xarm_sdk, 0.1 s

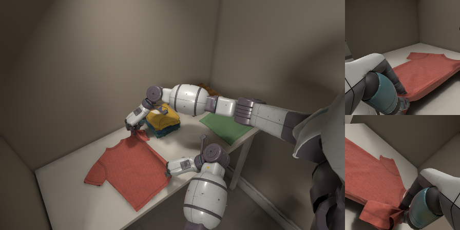R 812 -290 859, 19 7 -98, 38 91 14, 0, tips 11 52 151, 27 59 154, 9 56 79. L 522 -211 846, 47 -6 -88, -51 -84 -21, 0, tips 21 -45 154, 25 -63 155, 9 -56 79. Base. Camera 192 223 1701, 43 -60 -68, -82 -57 -2
right.set_servo_cartesian([811.6, -290.4, 859.0, 171.9, 8.4, 156.2])
right.set_gripper_position(0)
right.move_thumb(11.3, 52.3, 150.9)
right.move_index(26.9, 59.5, 153.6)
right.move_middle(8.8, 56.1, 78.8)
left.set_servo_cartesian([521.8, -211.0, 846.1, -166.6, -24.8, -36.9])
left.set_gripper_position(0)
left.move_thumb(20.8, -44.6, 153.8)
left.move_index(25.5, -63.4, 154.8)
left.move_middle(8.5, -55.8, 79.0)
base.move(0.0, 0.0, 0.0)

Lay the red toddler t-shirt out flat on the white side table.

right.set_servo_cartesian([814.4, -278.7, 859.9, 177.8, 8.2, 157.0])
right.set_gripper_position(2)
right.move_thumb(23.5, 73.4, 143.4)
right.move_index(29.9, 37.3, 142.6)
right.move_middle(8.8, 56.2, 78.8)
left.set_servo_cartesian([523.5, -203.3, 844.7, -173.9, -24.1, -34.8])
left.move_thumb(24.1, -73.4, 143.1)
left.move_index(30.2, -36.6, 142.7)
left.move_middle(8.6, -55.9, 79.0)
base.move(0.0, -0.1, 0.0)
